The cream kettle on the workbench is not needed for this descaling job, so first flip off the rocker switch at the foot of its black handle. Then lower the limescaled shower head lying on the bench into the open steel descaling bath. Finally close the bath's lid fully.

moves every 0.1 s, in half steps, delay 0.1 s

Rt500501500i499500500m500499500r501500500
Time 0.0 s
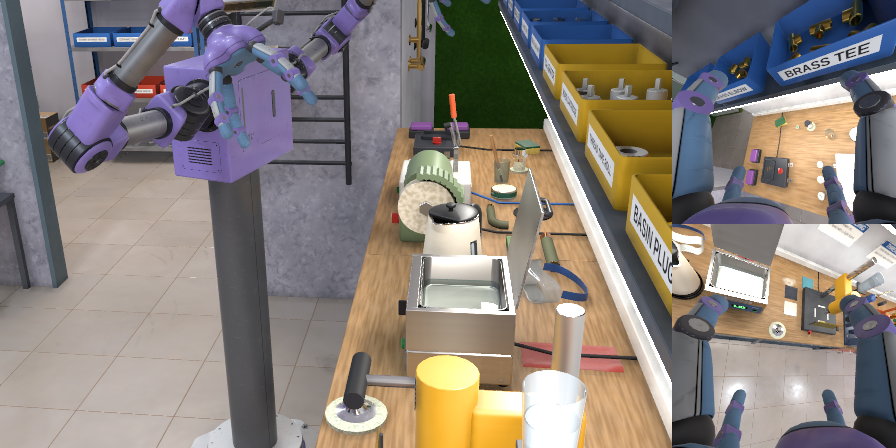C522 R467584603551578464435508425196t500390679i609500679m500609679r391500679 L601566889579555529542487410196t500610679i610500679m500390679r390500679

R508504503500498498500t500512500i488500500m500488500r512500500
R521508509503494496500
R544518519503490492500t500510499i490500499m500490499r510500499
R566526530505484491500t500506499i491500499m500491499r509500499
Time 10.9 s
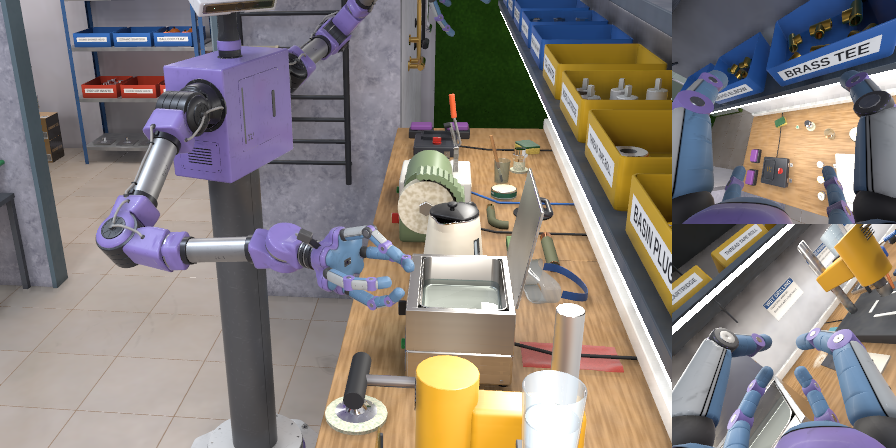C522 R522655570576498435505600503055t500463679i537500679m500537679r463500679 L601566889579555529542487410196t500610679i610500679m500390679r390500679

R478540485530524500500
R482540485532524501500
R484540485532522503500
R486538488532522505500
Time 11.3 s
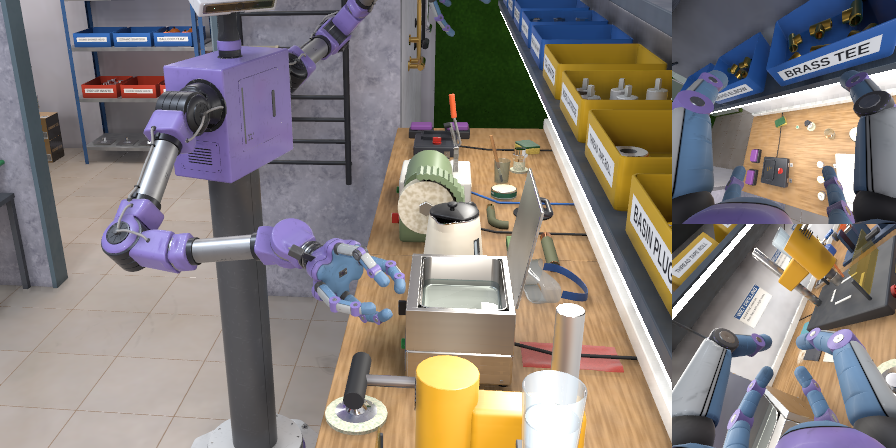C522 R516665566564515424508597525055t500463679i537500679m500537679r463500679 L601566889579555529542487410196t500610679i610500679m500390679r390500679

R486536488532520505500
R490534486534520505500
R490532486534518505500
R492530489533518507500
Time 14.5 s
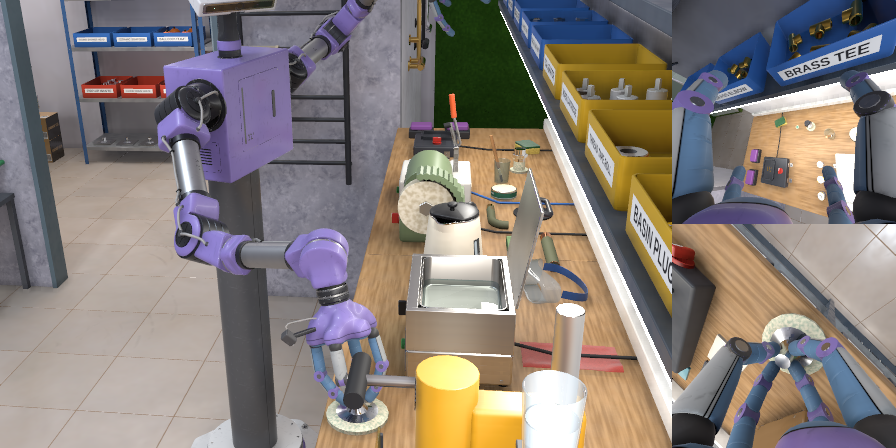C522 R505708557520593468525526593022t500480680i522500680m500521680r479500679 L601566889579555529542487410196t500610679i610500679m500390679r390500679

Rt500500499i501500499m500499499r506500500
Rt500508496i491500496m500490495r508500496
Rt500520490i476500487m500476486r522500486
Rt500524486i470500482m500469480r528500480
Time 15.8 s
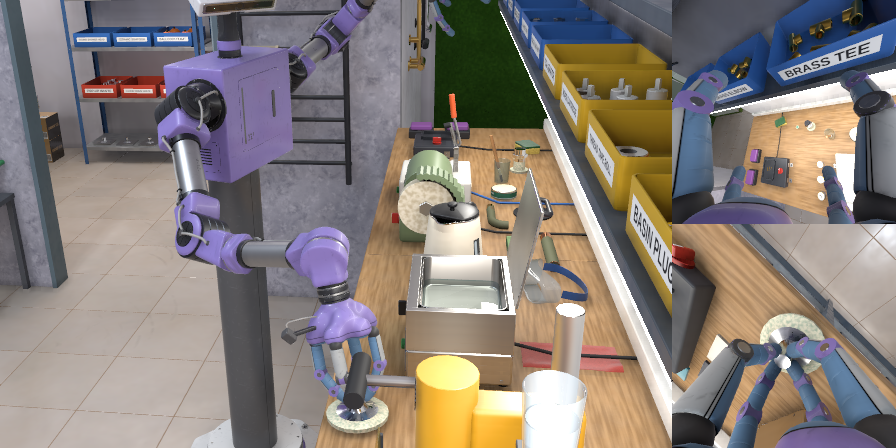C522 R504707557519593469525526593017t500482679i519500678m499519679r482501678 L601566889579555529542487410196t500610679i610500679m500390679r390500679

R504426503
R507404505
R513396510500498500500t500528481m501460470r537497471
R518392515500494500500
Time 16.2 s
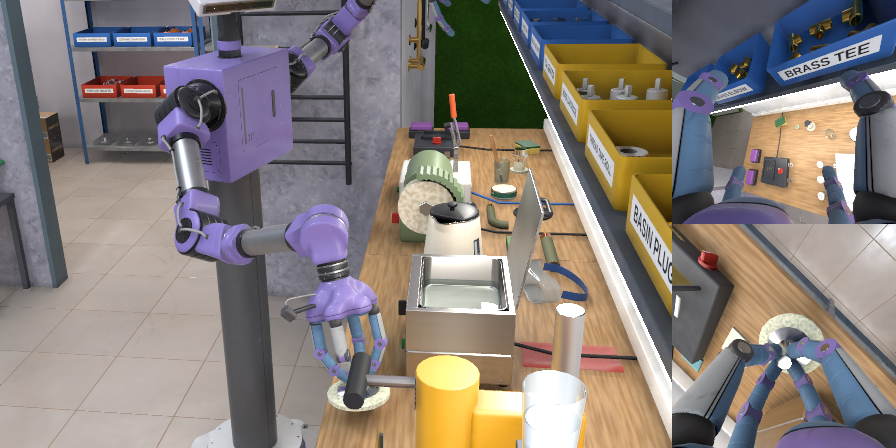C522 R505694558520593468525527593017t500482679i519500678m500519679r483501678 L601566889579555529542487410196t500610679i610500679m500390679r390500679

R523392522500488500500
R530396529502478500500
R537402534502470500500
R546410543500466500500
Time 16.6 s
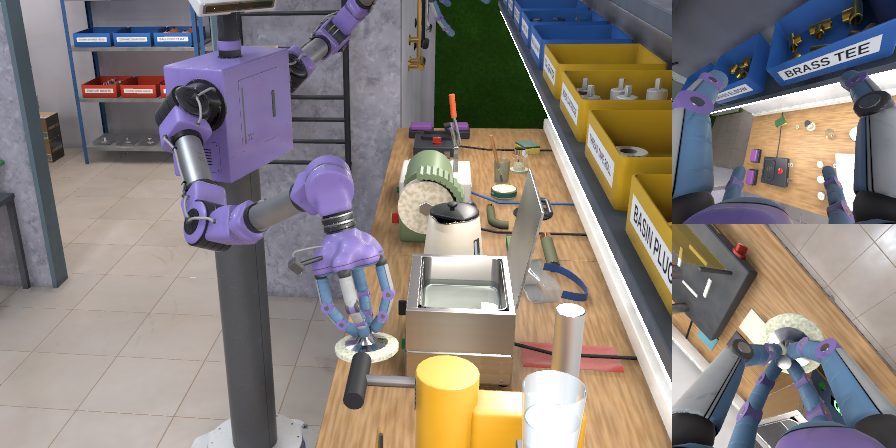C522 R510671562523593470516526595017t500482679i519500678m500519679r483501678 L601566889579555529542487410196t500610679i610500679m500390679r390500679

R555420551500466500500
R564436558500464500500
R569450563500464500500
R575464570500464500500
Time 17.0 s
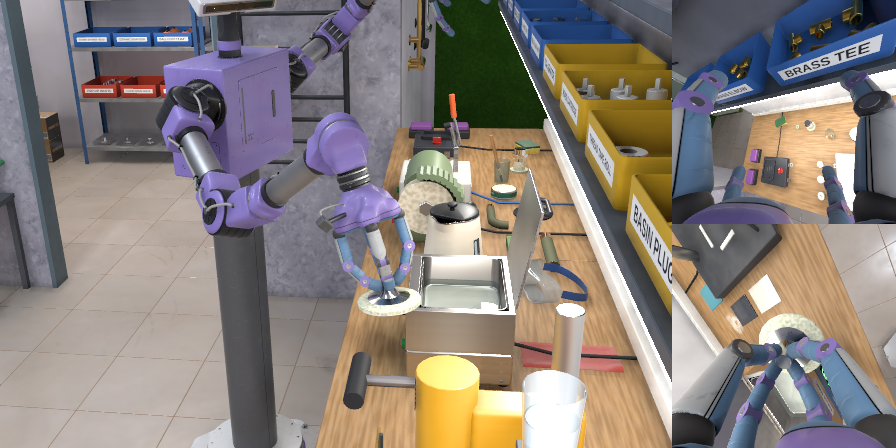C522 R524653575530593478488527596017t500482679i519500678m500519679r483501678 L601566889579555529542487410196t500610679i610500679m500390679r390500679

R578476572500466500500
R578492572500466500500
R578502572500466500500
R578512572500466500500m502460470r537496471
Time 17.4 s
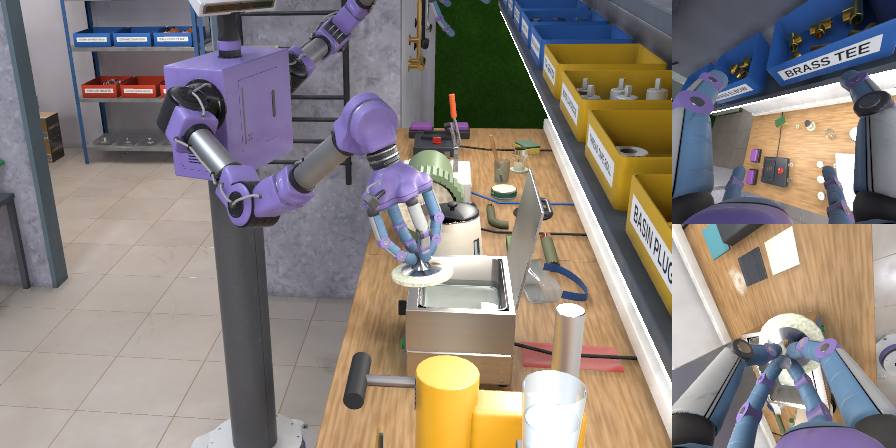C522 R538649589535593485467527590017t500482679i519500678m500519679r483501678 L601566889578555529542487410196t500610679i610500679m500390679r390500679

R578516572500468498500
R575524570500476498500
R568528563500486500500
R551522548500494500500
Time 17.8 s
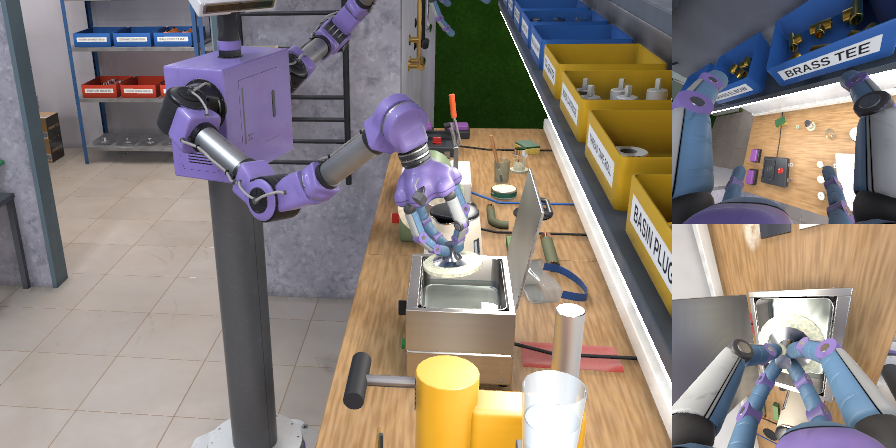C522 R557654606537593494446527580017t500482679i519500678m500519679r483501678 L601566889579555529542487410196t500610679i610500679m500390679r390500679

R532514531
R512506512
R503502505
hold
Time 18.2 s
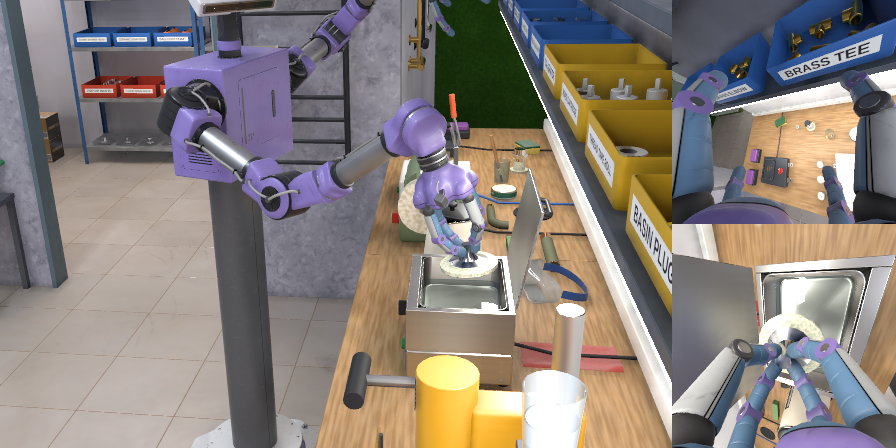C522 R563657612537593494445527579017t500482679i519500678m500519679r483501678 L601566889579555529542487410196t500610679i610500679m500390679r390500679

R500498500
R500500500
R500510500
R500524502502500502500r537495471
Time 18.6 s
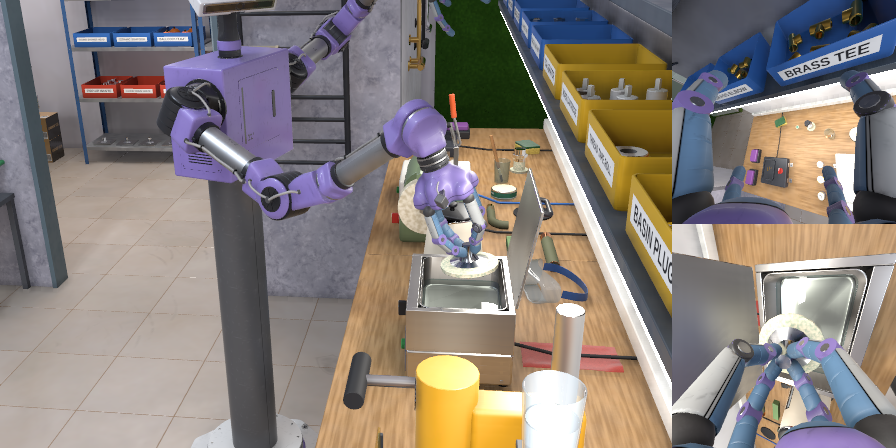C522 R563657612537593495445527579017t500482679i519500678m500519679r483501678 L601566889579555529542487410196t500610679i610500679m500390679r390500679

R500544502501500506500
R502562502501500508500
R502574502501500508500
R500574500501500506500
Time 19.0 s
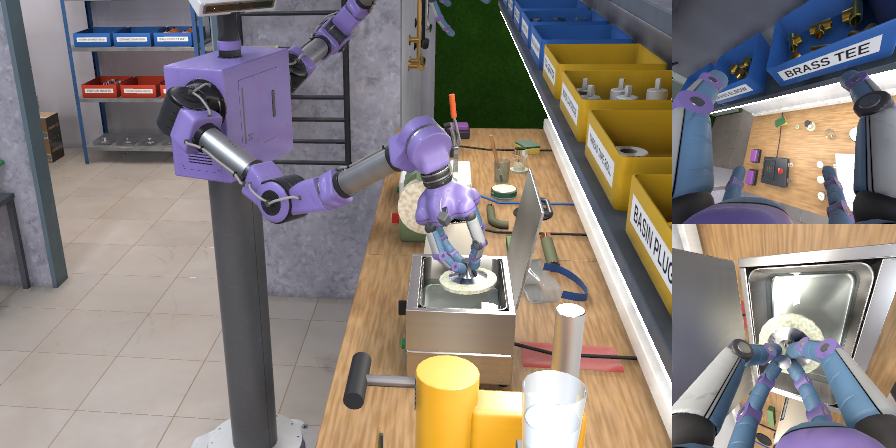C522 R563668612533594495444523579017t500482679i519500678m500519679r483501678 L601566889579555529542487410196t500610679i610500679m500390679r390500679

R500568500501500504500
R500558500499500504500
R500546502
R500534502
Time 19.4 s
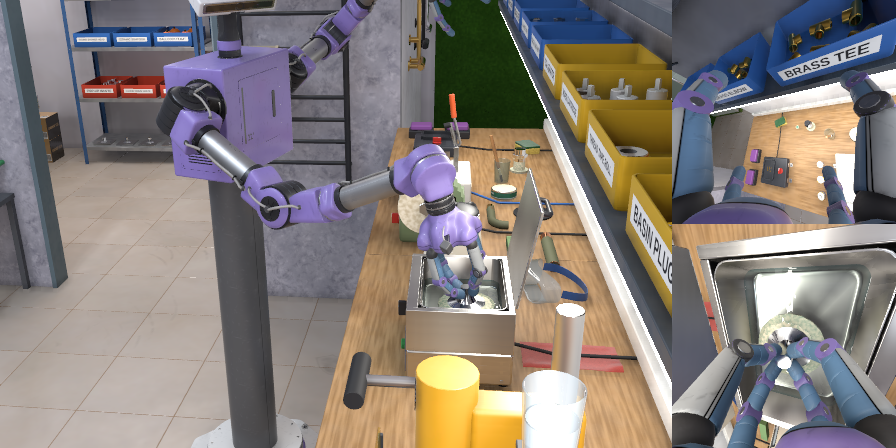C522 R563684612529596496443521579017t500482679i519500678m500519679r483501678 L601566889579555529542487410196t500610679i610500679m500390679r390500679

R500520500
R500512500
R500506500i463500473m500460470r537499472
hold
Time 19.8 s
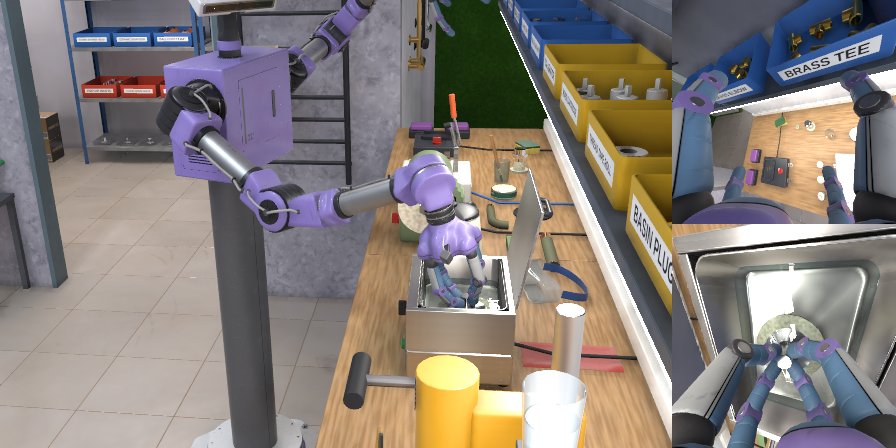C522 R563687612529596496443521579017t500482679i519500678m500519679r483501678 L601566889579555529542487410196t500610679i610500679m500390679r390500679

hold
Rt500525483i466500476m501464474r533499475
Rt500512492i482500489m501480487r517499488
Rt500496499i501500499m500501498r497499498
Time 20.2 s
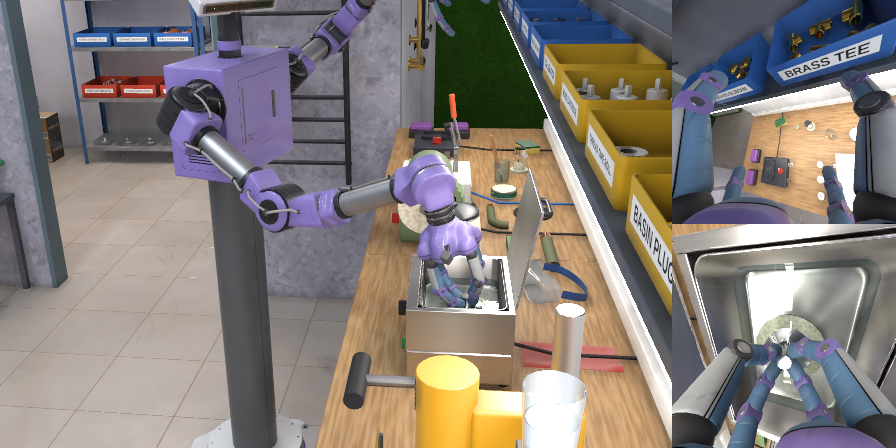C522 R563687612529596496443521579018t500482678i519500678m499519679r482501678 L601566889579555529542487410196t500610679i610500679m500390679r390500679

Rt500490500i508500501m501509500r490499501
Rt500490501i509500502m501510501r490499502
Ri508500502m501509501r491499502
Rt500499501i503500501m500503501r497500501
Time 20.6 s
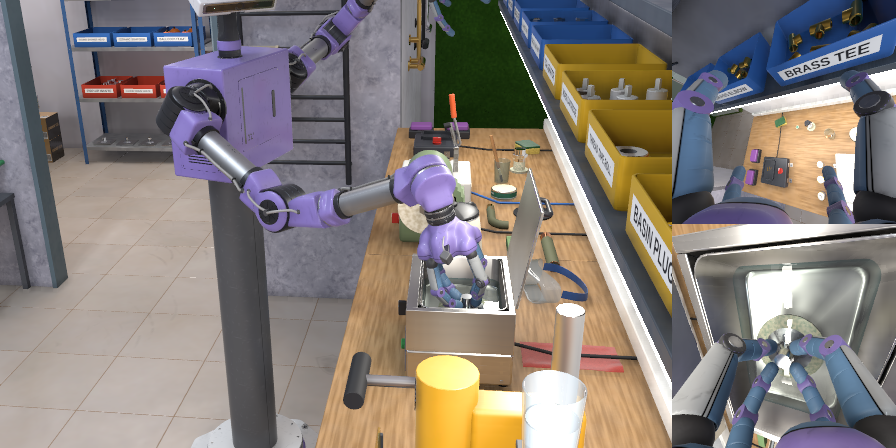C522 R563687612529596496443521579037t500471679i528500679m500528679r472500679 L601566889579555529542487410196t500610679i610500679m500390679r390500679

Rt500501500
Rm500499500r501500500
hold
hold
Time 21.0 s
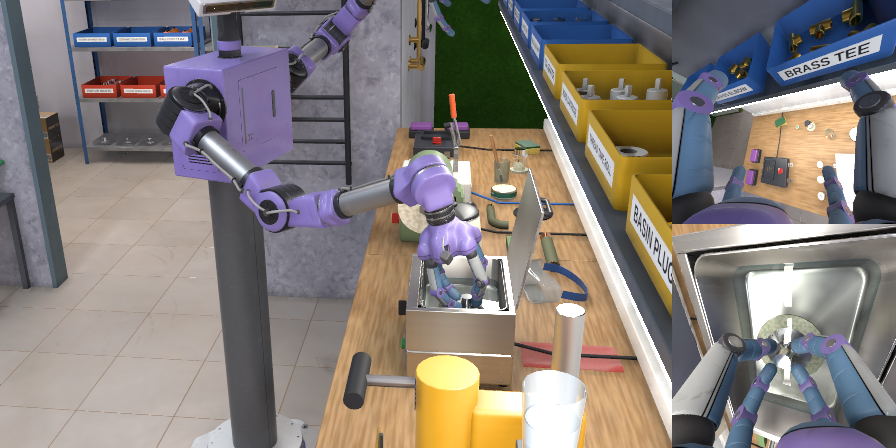C522 R563687612529596496443521579037t500472679i528500679m500528679r471500679 L601566889579555529542487410196t500610679i610500679m500390679r390500679

R500490500t500489500i511500500m500511500r489500500
R500476500t500488500
R500452500
R500434502m500504500
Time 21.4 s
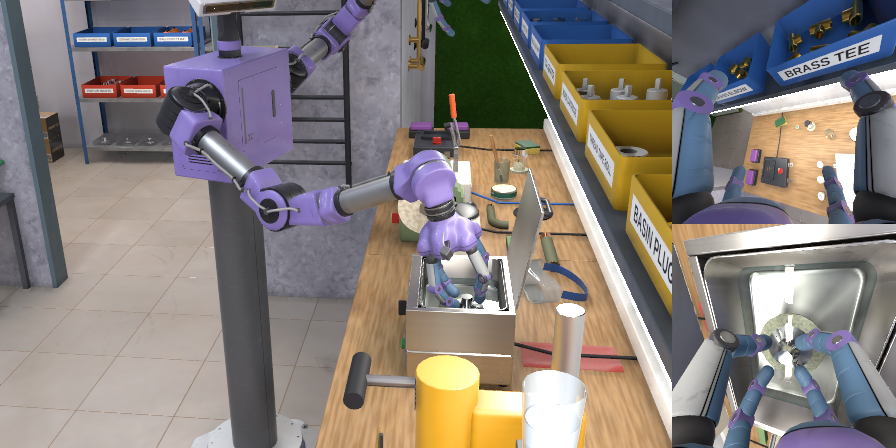C522 R563682612529596496443521579058t500461679i538500679m500538679r462500679 L601566889579555529542487410196t500610679i610500679m500390679r390500679

R501414504501500496500
R503406509499500492500
R504398513498500488500
R507398519499500482500
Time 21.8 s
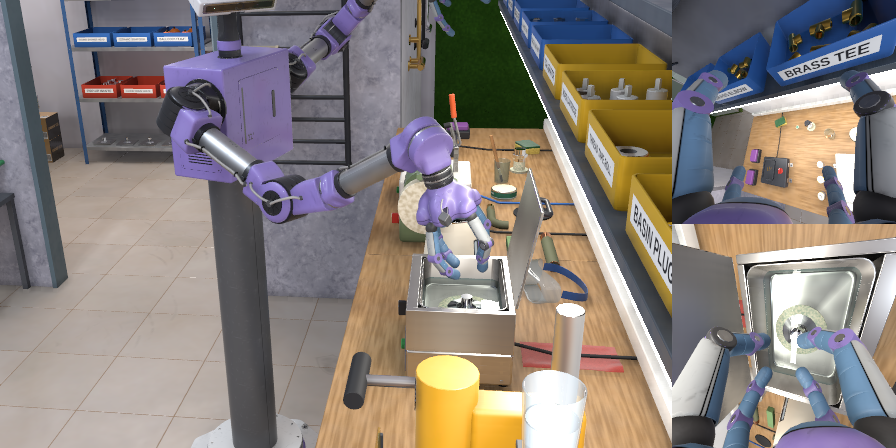C522 R564662614535594495444525579060t500460679i539500679m500539679r461500679 L601566889579555529542487410196t500610679i610500679m500390679r390500679

R512398526497498477500
R517404533497498477500
R525408538497500477500
R533412539498500475500
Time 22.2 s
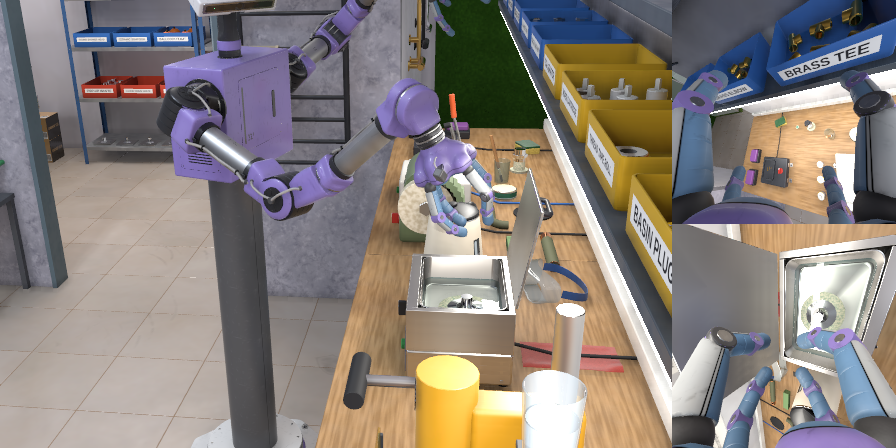C522 R567643620549587493449535578060t500460679i539500679m500539679r461500679 L601566889579555529542487410196t500610679i610500679m500390679r390500679

R547420539497500477500
R559428539498500484500
R573442537499500492500
R583458528501500496500
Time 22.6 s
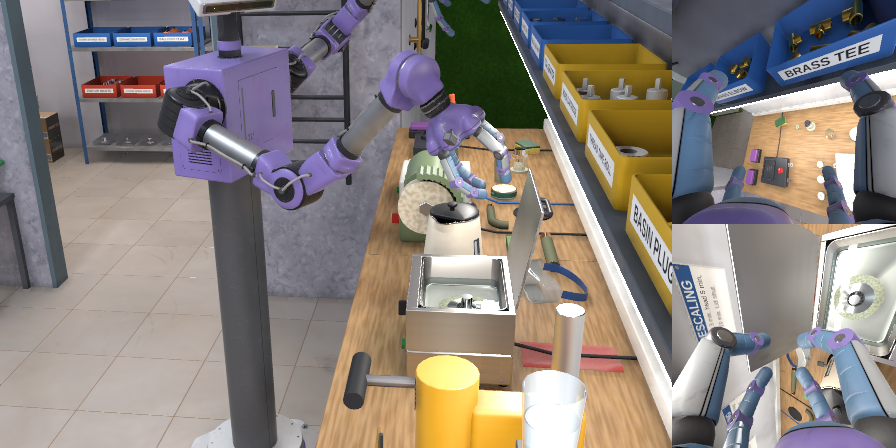C522 R581624629560579492454543578060t500460679i539500679m500539679r461500679 L601566889579555529542487410196t500610679i610500679m500390679r390500679

R580480518
R567500510
R546518503
R529532498498500498500
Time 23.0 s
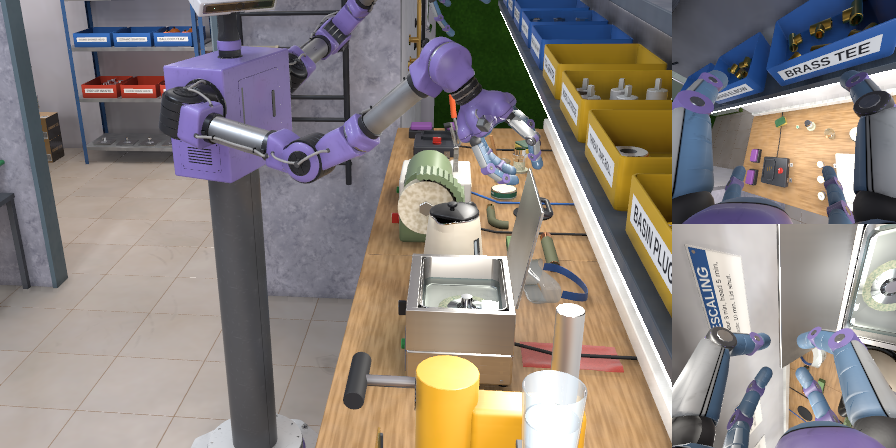C522 R595623632560579492454543578060t500460679i539500679m500539679r461500679 L601566889579555529542487410196t500610679i610500679m500390679r390500679

R511542496
R500544498
R496536499
R498522500
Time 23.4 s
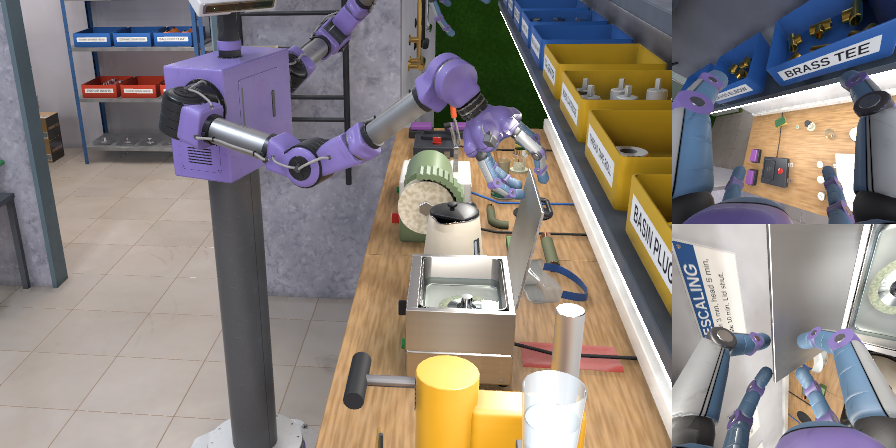C522 R597630632561579492454543578060t500460679i539500679m500539679r461500679 L601566889579555529542487410196t500610679i610500679m500390679r390500679

R498512500
hold
hold
hold
R492500501
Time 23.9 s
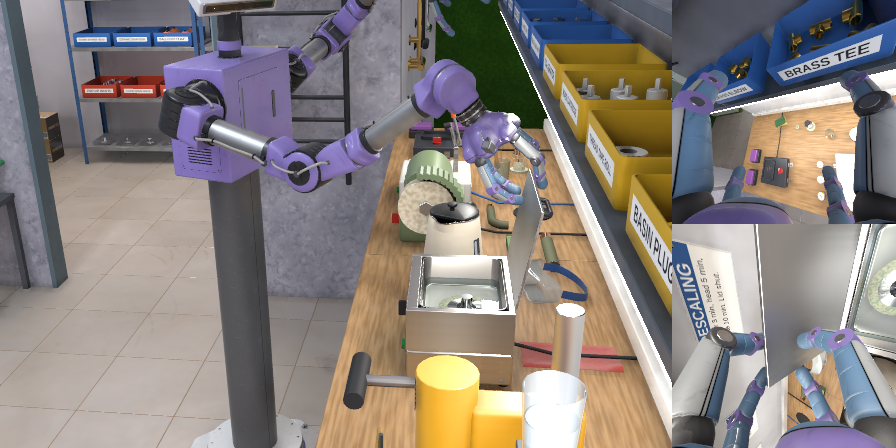C522 R596633632561579492454544578060t500460679i539500679m500539679r461500679 L601566889579555529542487410196t500610679i610500679m500390679r390500679

R482498501
R467498505500500498500
R454498507499500496500
R444500508499500494500
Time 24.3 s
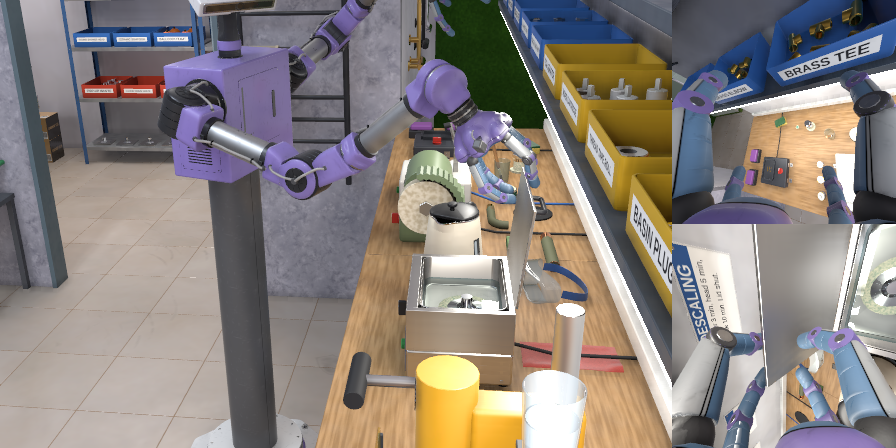C522 R590632633563577491455545577060t500460679i539500679m500539679r461500679 L601566889579555529542487410196t500610679i610500679m500390679r390500679

R436502507501500494500
R428508507501500494500
R422514511501500494500t500501500
R418522510499500494500
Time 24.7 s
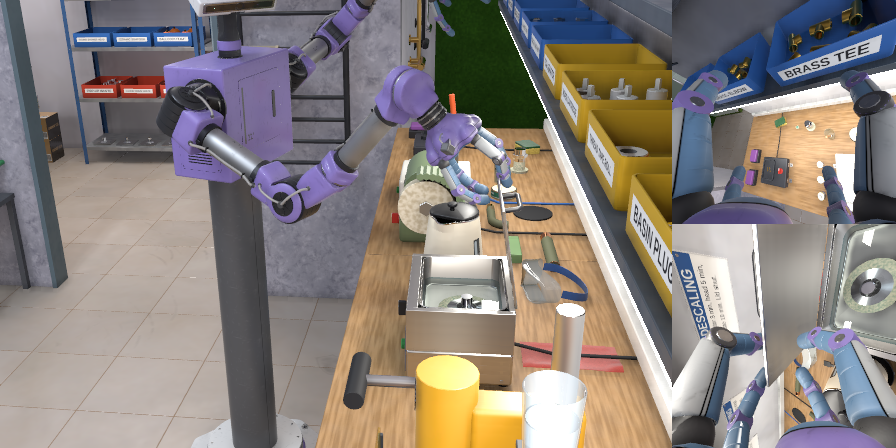C522 R577633634566574490458548577060t500460679i539500679m500539679r461500679 L601566889579555529542487410196t500610679i610500679m500390679r390500679

R420530510499498494500
R424538511501498496500
R428544509502498498500
R436552511
